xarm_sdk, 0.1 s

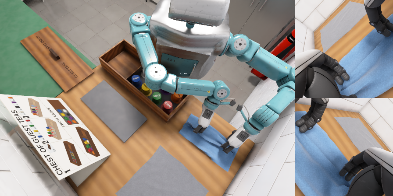R 468 176 33, -1 -1 -100, 97 -23 -1, 46, tips 15 16 124, 21 77 126, 4 78 125. L 523 313 34, -1 0 -100, -90 45 1, 33, tips 16 -24 124, 21 -71 125, 4 -73 125. Base. Camera 775 -49 844, -43 -8 -90, -25 97 3
right.set_servo_cartesian([467.6, 176.3, 32.9, -179.7, 0.5, 76.7])
right.set_gripper_position(408)
right.move_thumb(15.2, 16.3, 124.1)
right.move_index(21.1, 77.4, 125.6)
right.move_middle(3.8, 77.5, 125.0)
left.set_servo_cartesian([522.7, 313.0, 34.2, 179.7, -0.1, -116.5])
left.set_gripper_position(291)
left.move_thumb(15.7, -24.3, 123.6)
left.move_index(21.2, -71.0, 125.0)
left.move_middle(4.0, -73.2, 125.0)
base.move(0.0, 0.0, 0.0)

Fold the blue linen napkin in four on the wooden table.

right.set_servo_cartesian([467.7, 176.3, 23.9, -179.7, 0.5, 76.7])
right.move_thumb(15.4, 15.9, 124.1)
right.move_index(21.1, 77.6, 125.6)
right.move_middle(3.8, 77.4, 125.0)
left.set_servo_cartesian([522.7, 313.0, 24.3, 179.7, 0.0, -116.4])
left.set_gripper_position(339)
left.move_thumb(14.9, -19.7, 124.3)
left.move_index(21.1, -73.4, 124.8)
left.move_middle(4.0, -73.0, 124.8)
base.move(0.0, 0.1, 0.0)
